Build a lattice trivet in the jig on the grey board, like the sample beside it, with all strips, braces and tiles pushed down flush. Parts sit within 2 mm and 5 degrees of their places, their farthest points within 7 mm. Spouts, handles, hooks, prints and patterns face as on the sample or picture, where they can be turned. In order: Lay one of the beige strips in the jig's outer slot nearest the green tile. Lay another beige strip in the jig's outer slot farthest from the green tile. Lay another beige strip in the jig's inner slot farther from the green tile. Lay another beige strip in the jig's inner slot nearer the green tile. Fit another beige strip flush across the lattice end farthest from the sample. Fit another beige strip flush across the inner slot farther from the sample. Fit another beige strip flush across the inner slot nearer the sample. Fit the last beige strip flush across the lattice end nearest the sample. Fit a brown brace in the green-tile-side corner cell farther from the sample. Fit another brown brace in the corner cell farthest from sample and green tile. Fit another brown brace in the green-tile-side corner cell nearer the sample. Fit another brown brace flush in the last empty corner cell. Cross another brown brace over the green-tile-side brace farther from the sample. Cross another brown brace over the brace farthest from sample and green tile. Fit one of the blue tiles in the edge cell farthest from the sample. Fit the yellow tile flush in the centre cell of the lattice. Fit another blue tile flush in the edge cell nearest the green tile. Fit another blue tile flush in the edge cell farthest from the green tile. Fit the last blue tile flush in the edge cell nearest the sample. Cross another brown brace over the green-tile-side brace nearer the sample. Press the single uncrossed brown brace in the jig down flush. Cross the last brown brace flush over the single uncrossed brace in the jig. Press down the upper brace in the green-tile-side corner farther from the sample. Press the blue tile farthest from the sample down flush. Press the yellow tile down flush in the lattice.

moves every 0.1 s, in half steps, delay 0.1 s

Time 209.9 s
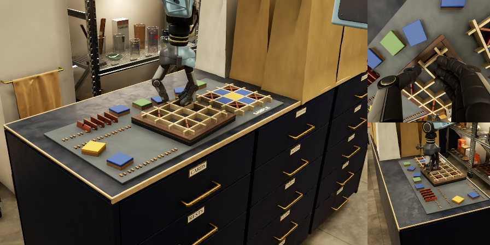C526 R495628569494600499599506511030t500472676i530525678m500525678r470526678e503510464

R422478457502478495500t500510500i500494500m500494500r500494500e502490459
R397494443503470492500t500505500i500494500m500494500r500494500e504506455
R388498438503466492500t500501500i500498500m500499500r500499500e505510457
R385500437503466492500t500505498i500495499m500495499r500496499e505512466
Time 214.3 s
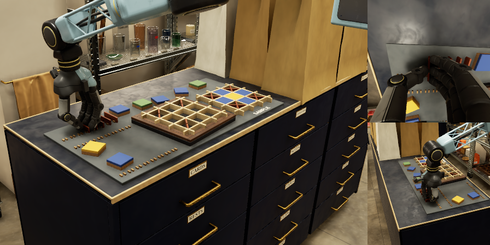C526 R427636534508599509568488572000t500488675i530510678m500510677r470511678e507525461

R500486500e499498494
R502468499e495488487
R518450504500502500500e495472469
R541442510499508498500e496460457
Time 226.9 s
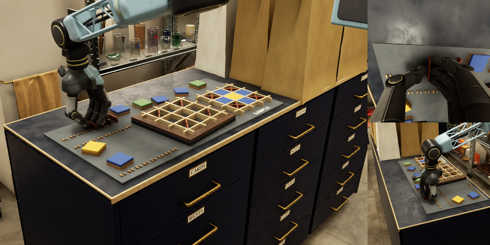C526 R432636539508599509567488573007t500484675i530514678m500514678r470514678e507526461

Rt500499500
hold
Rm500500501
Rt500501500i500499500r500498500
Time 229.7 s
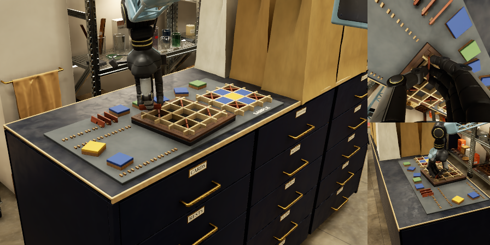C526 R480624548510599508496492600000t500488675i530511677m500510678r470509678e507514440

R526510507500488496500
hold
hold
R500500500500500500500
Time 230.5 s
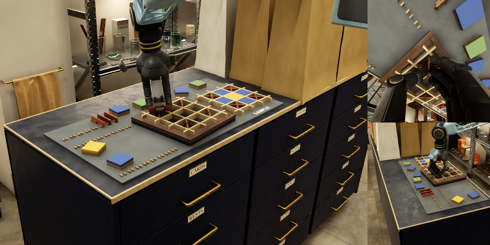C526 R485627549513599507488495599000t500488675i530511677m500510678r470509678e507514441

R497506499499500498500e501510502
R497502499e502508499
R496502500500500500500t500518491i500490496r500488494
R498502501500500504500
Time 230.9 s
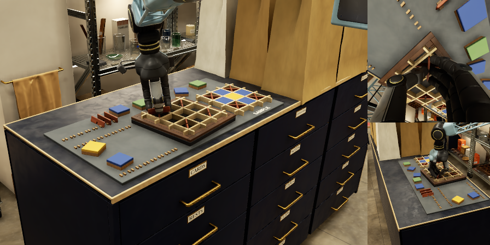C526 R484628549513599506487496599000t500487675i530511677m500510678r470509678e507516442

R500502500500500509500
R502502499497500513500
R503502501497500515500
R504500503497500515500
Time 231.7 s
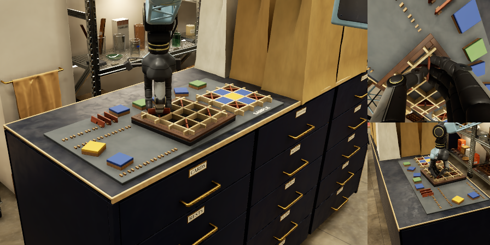C526 R485628549500600504488496599000t500488675i530511678m500510678r470509677e506512442

hold
hold
R500500500
hold
hold
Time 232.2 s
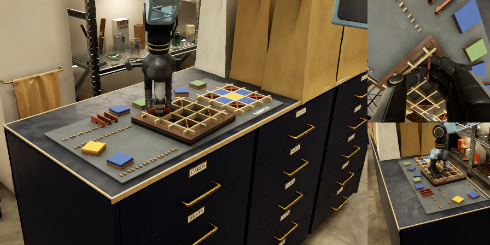C526 R485628549500600504488496599000t500488675i530511678m500510678r470509677e506511443

hold
Rt500513494i500491496m500492496r500492496
Rt500505498i500497499m500497499r500497499
Rt500499500i500501500m500501500r500501500
hold
Rt500499500i500501500m500501500
Rr500501500
Rt500497500i500503500m500503500r500503500
Rt500492500i500507500m500508500r500509500
Rt500486501i500510500m500511500r500512500
Rt500481500i500511500m500512500r500513500
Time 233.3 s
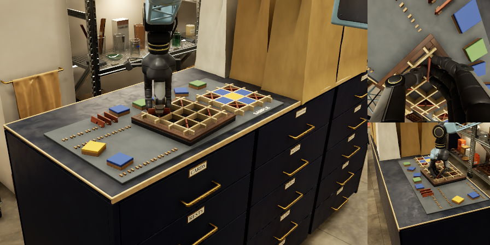C526 R484628549500600504488496599008t500484675i530516678m500515678r470514678e506511443

Rt500481500i500509500m500509500r500510500
Rt500484500m500506500
Rt500488500
R500502500t500493501
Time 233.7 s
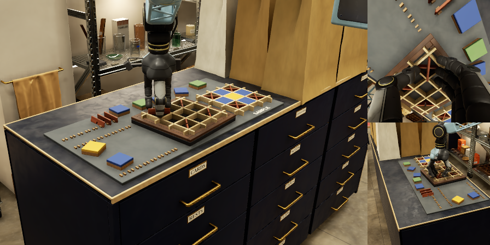C526 R485628549500600504488496599040t500464675i530527678m500527678r470527678e506511443

Rt500497501
R502492499t500500502
R502480499t500501502
R501470497498500501500t500505501
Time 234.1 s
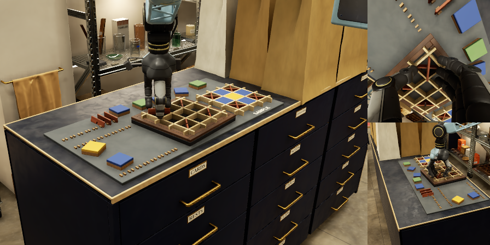C526 R485628549500600504488496599044t500461675i530528678m500528678r470528678e506511443

R502468495494502501500t500508500e496476502
R504480482491502500500t500508499e498484501
R504492473490500498500
R503500471487500497500t500503500
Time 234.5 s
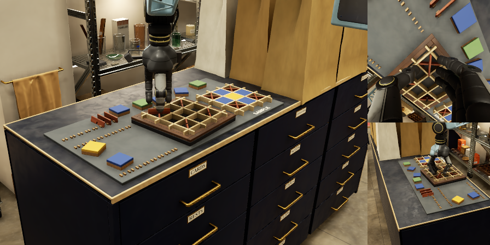C526 R485622546500600500489500599037t500468676i530528678m500528678r470528678e506506442

R503502480487500497500
R502504490491502500500
R501504497
R502506499
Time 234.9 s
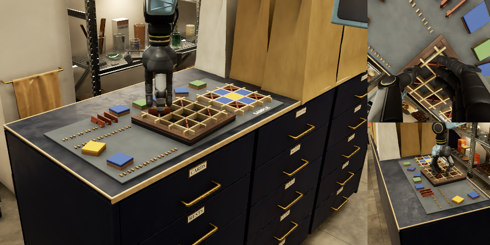C526 R485623542501600493489507599035t500470676i530528678m500528678r470528678e505504444

R500506500
R500506500
R500504500
R500504500
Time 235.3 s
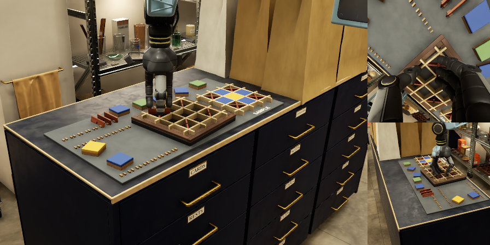C526 R486624542501600493489507599035t500470676i530528678m500528678r470528678e505505444

R500506500
R500508500r500500501
R502510499r500501501
R502512499
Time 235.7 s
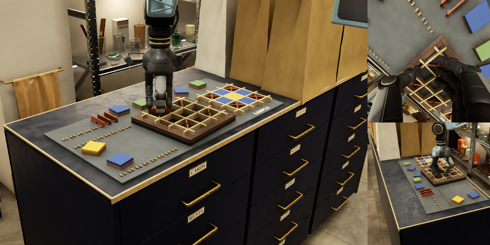C526 R486625542501600493489507599035t500470676i530527678m500528678r470527678e505505445

R500516500m500501501r500501501
R500516500i500501501e501516502
R501516497
R501518497i500502501r500502501
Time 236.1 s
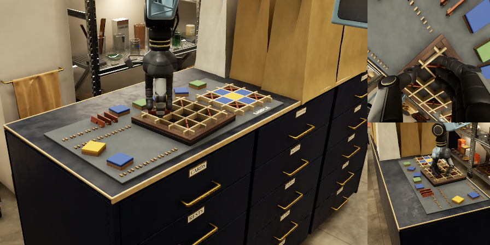C526 R486627543500600494489506599034t500470676i530527678m500527678r470527678e505507444

R500518500
R500518500
R500518500
Ri500503501m500502501
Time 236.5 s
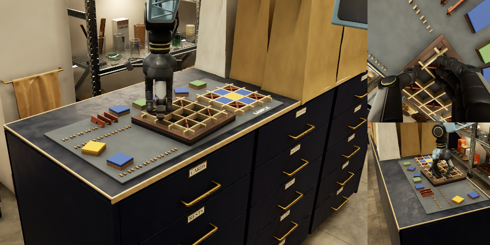C526 R485628543501600494489506599034t500470676i530527678m500527678r470527678e505508445

R501516497m500503501r500503501
Ri500504501
Rm500504501r500504502
Ri500505501
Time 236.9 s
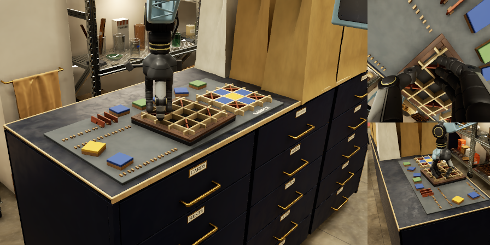C526 R485628543501600495489505599034t500470676i530526678m500527678r470527677e506508445

Rr500504502
Rm500504502
R502520499r500504502
R502524499i500505502m500505502r500505502
hold
Ri500506502
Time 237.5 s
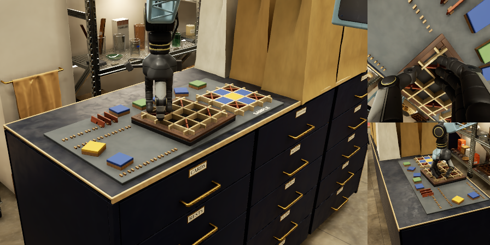C526 R485628543501600495489505599034t500470676i530527677m500527677r470527677e506508444

Rm500506502r500506503
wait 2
R499500498t500504500i500499501m500499501r500499501e498500510
R490480498496504500500t500508500i500495501m500495501r500495501e498490505
R455474500500520500500t500510500i500490500m500490500r500490500e497482504
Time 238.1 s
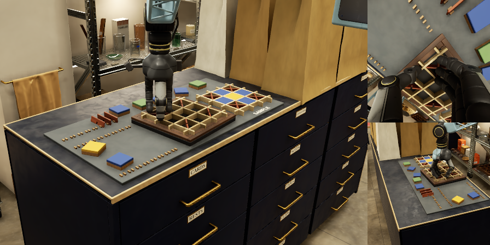C526 R485628542501600495489505599033t500471676i530528678m500528678r470528679e506508444

R421476500505538502500t500511500i500488500m500488500r500488500e498488501
R400488497509550500500t500504499i500498499m500497499r500498499e500502500
R396496499511552499500t500511496i500494498m500494498r500494498e500514504
R398500498513550498500t500502500i500497500m500497500r500497500e500522509
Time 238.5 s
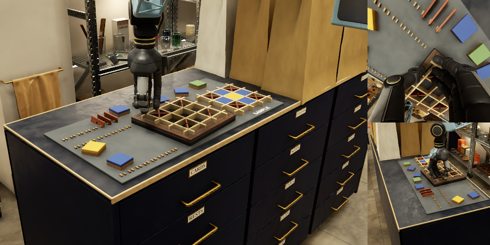C526 R469624542501600499517501599013t500481676i530518678m500518678r470518678e505508444

R402500498511548499500t500504499i500497500m500497500r500497500e499522516
R404500497510548497500t500497502i500501501m500501501r500501501e499530525
R408506500510548497500t500499501i500499500m500499500r500499500e499534534
R411512501509546495500t500505498i500497499m500497499r500497499e499538550
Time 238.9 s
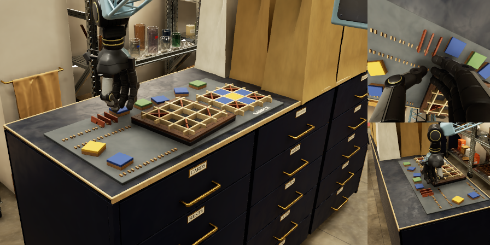C526 R449624542505600505549493587008t500484675i530516678m500515678r470515678e505514450

R430522500508536498500t500500501i500498500m500499500r500499500
R458532501504524500500t500504498i500498499m500498499r500498499
R482528500503512501500t500498501i500500501m500501500r500500501
hold
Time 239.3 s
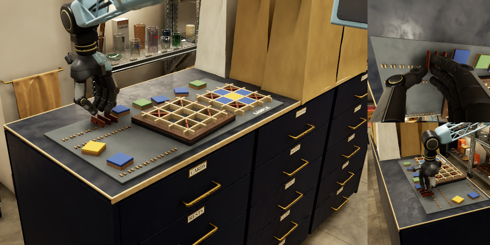C526 R437628542509599509566488574005t500485675i530514678m500513678r470514678e505519457

Rm500501501
hold
hold
R501502502
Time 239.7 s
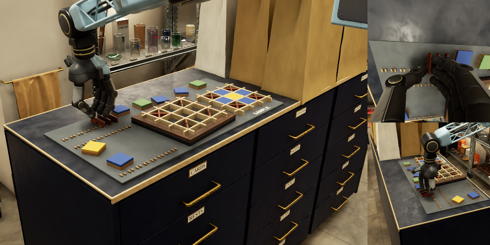C526 R436630542509599509568488573007t500484675i530514678m500514678r470514678e506520458

R502506504
R503510505500502500500
R503512505
R501512502
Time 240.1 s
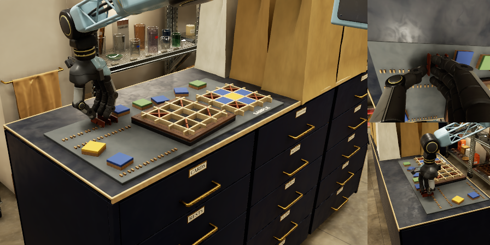C526 R437631543509599509568488572007t500484675i530514678m500514678r470514678e506521459

R500512500
R500512500
R500512500
R499512498
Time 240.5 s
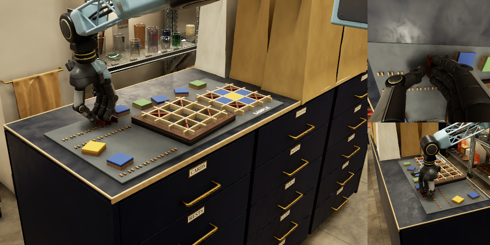C526 R437634543509599509568488572007t500484675i530514678m500514678r470514678e506522460

R499512498
R499510498
hold
hold
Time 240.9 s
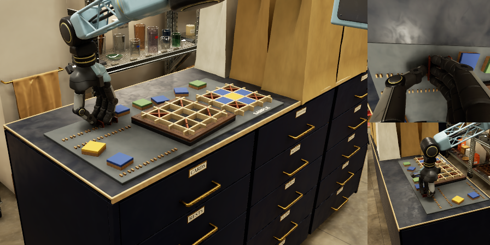C526 R436636543509599509568488572007t500484675i530514678m500514678r470514678e506523461

hold
hold
R501500502i500499500m500499500r500498500
R502500504t500503501i500495500m500495500r500495500e502506499
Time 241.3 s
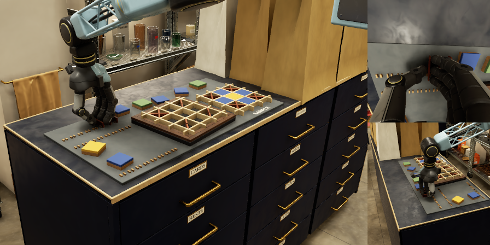C526 R436636543509599509568488572007t500484675i530514678m500514678r470514678e506523461

Rt500504501i500494500m500495500r500494500e502506499
R503498501t500505500i500494500m500494500r500494500
R500482500t500504498i500497499m500498499r500497499
R504466500t500512494i500494497m500495497r500493497
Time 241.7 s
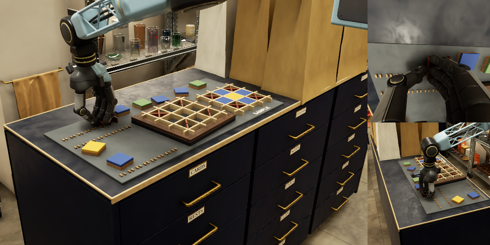C526 R437635543509599509568488572002t500485677i530510679m500510679r470510679e506523460

R523448497498494501500t500520489i500490494m500491495r500490494
R548446493497486499500t500522488i500489494m500490495r500489494e499460445
R580458486496472497500i500488494m500489495r500488494e503464427
R607478481495462496500t500521490i500488495e508470419
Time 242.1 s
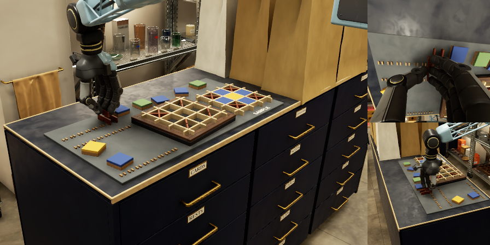C526 R443626542508599508563489577000t500488675i530510678m500510678r470510678e505517454

R624492479495456494500t500520490e512472422
R627496480496454493500e515478427
R627500480496454493500e514484439
R627502480496456493500e514484444
